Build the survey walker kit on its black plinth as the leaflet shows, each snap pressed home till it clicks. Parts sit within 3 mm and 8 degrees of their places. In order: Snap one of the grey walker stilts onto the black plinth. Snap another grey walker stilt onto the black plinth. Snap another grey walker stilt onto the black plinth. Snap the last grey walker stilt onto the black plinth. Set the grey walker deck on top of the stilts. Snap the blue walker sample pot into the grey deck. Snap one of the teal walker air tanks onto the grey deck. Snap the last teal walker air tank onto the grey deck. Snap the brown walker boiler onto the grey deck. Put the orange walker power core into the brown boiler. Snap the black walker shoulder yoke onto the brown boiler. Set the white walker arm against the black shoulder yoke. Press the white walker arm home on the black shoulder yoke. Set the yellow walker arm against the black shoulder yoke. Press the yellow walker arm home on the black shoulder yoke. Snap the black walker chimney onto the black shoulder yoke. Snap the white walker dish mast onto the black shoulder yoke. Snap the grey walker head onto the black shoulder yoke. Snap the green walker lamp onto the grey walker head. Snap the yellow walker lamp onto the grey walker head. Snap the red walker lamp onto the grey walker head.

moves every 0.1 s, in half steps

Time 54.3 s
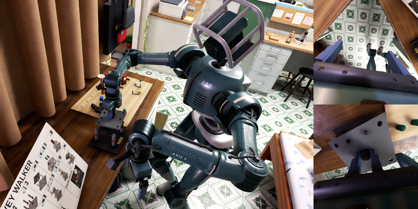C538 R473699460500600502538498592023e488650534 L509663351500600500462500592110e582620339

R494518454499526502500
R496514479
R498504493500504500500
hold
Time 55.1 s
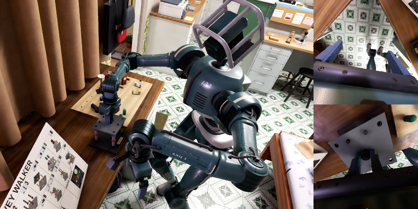C538 R472702456501600501547499588023e487652529 L509663352500600500462500592110e582620339

R499500502
R500504500
R500508500
R500516500
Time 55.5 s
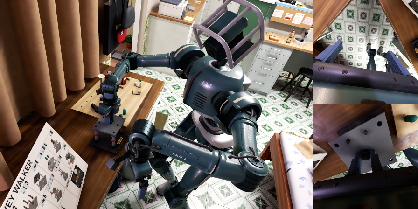C538 R472704456501600501547499588023e487653529 L509663352500600500462500592110e582620339

R500522500e502504501
R500516500e500498503
Re500500500
hold
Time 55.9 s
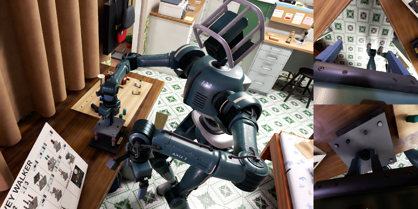C538 R472706456501600501547499588023e487653529 L509663352500600500462500592110e582620339

hold
R500502500500500500510
R500500500500500500508
hold
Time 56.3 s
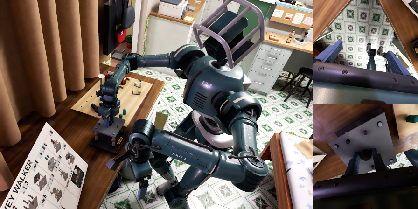C538 R472706456501600501547499588031e487653529 L509663352500600500462500592110e582620339

hold
hold
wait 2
R499474504
R496452515500498500505
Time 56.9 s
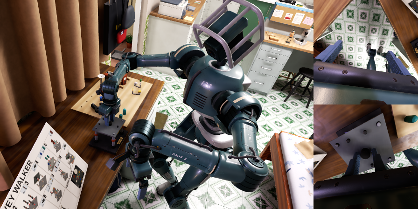C538 R472702457500600501547499588031e487652529 L509663351500600500462500592110e582620339

R484456549499496502500
R473480584500494500500
R467500604500494500500
R467512604500494500500e528490587
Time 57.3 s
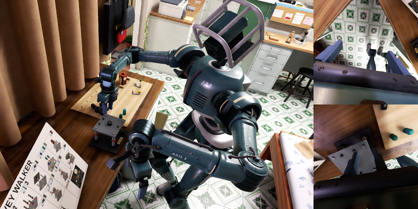C538 R466698475500600501543499590036e490649543 L509663352500600500462500593110e582620339

R468520603500492500500e531490579
R467526602500492500500e535496572
R468536600500494500500e537498566
R468542597500494500500e534498556
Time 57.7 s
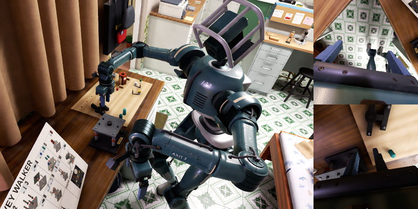C538 R459705497500600500538500592036e497648559 L509663352500600500462500592110e582620339

R469544596502494501500e535498552
R471546597502494501500e533496545
R469544596500494500500
R469544596500494500500
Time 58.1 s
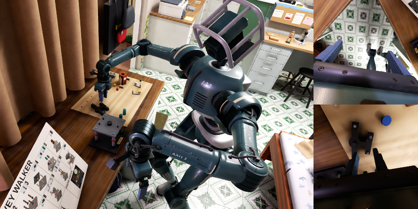C538 R452716520500600500533500594036e506647570 L509663352500600500462500592110e582620339

R471542590500494500500
R473540584500494500500
R478532565
R485524547502498501500
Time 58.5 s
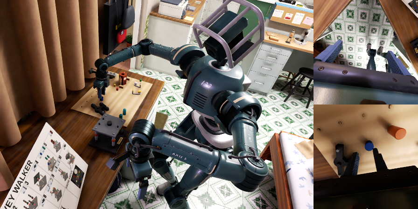C538 R447722534501600500530500595036e508648573 L509663352500600500462500592110e582620339

R491514524502498501500
hold
R500500500
hold
R500502500
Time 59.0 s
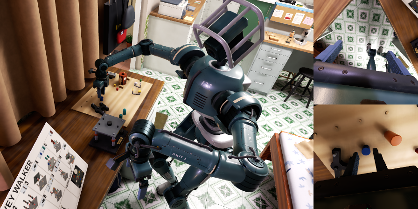C538 R447724536500600501530499595036e508648573 L509663352500600500462500592110e582620339

R500518500
R503534500
R503536500
R500526500
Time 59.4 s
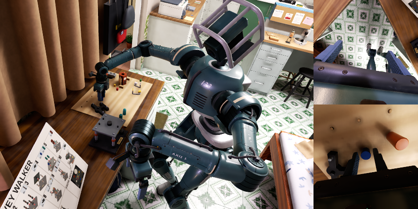C538 R447730536500600501530499595036e508650572 L509663352500600500462500592110e582620339

R500514500
hold
hold
R500500500501500498465
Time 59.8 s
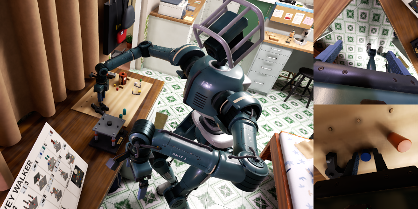C538 R447731536501600501530499595030e508651571 L509663352500600500462500592110e582620339

hold
R500500500500500500500
hold
hold
hold
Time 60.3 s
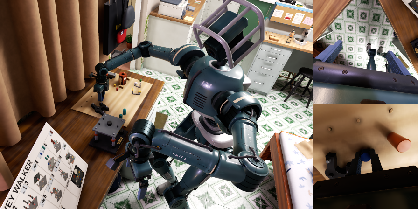C538 R447731536501600501530499595023e508651571 L509663352500600500462500592110e582620339

R503476493
R508452481
R518440458
R529440436
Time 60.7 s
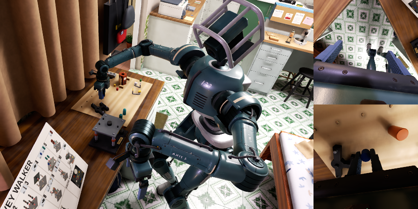C538 R449723531500600501530499595023e508649573 L509663352500600500462500592110e582620339

R535448418
R538458408e481492482
R540464406
R540464406
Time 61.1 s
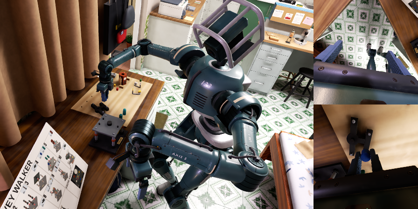C538 R457713512500600501530499595023e504647569 L509663352500600500462500592110e582620339

R540464409
R540462409
R540462406
R540464406
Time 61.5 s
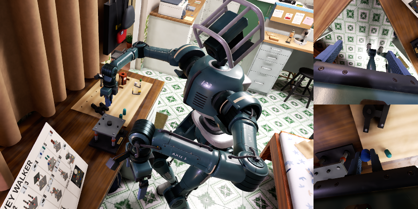C538 R466705492500600501530499595023e498649559 L509663352500600500462500592110e582620339

R541466405e463498434
R540470406
R541474405
R541482405
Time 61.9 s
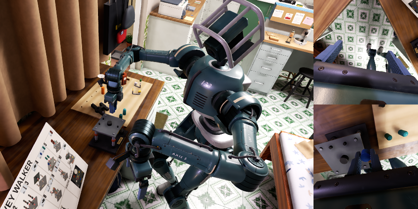C538 R474698471500600501530499595023e490649544 L509663352500600500462500592110e582620339

R540494409
R535506418
R526520442
R515528466
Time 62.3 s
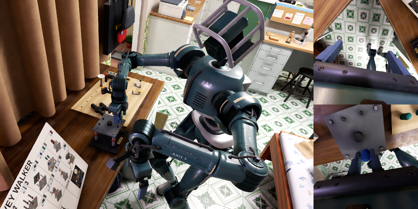C538 R482699454500600502530498595023e487651528 L509663351500600500462500592110e582620339

R506520487
R501506496
hold
hold
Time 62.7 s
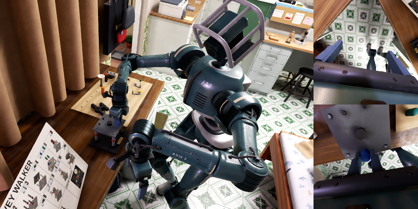C538 R483701452500600501530499595023e487653526 L509663352500600500462500592110e582620339

R499502502e499494502
R499504502
R499506502
R500510500
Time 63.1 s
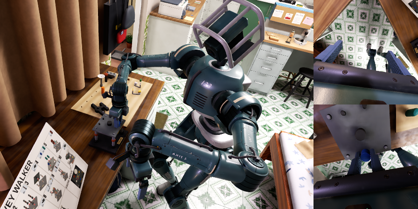C538 R483702453500600501530499595023e487652527 L509663352500600500462500592110e582620339

R500514500
R500518500
R500514500
hold
hold
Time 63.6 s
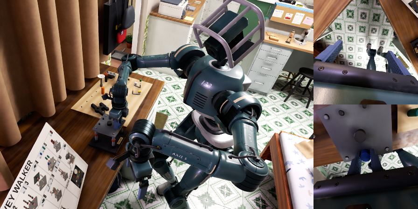C538 R482705453500600501530499595023e487654527 L509663352500600500462500592110e582620339

R500512500
R500518500
R500522500
R500524500500500500500
R500516500
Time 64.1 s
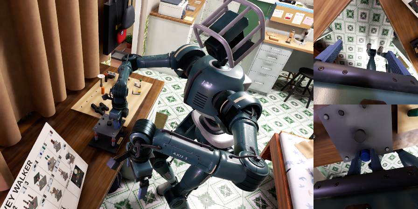C538 R483705453499600501530499595023e487654527 L509663352499600500462500592110e582620339

R500508500
R500498500
R500492500
R500490500
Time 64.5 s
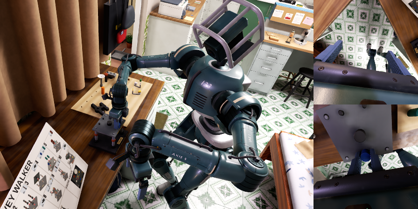C538 R482704453500600501530499595023e487654527 L509663351500600500462500592110e582620339

hold
hold
hold
R500504500
R500508500500500500510
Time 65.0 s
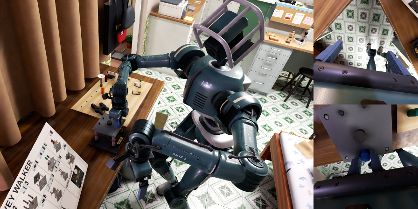C538 R483704453500600501530499595023e487654527 L509663352500600500462500592110e582620339

R500506500500500500507
hold
hold
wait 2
R500478500
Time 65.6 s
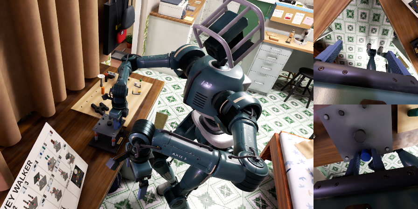C538 R482705453500600501530499595030e487654527 L509663352500600500462500592110e582620339

R501456506500500500503
R501448524
R499456548
R499484571e510484567
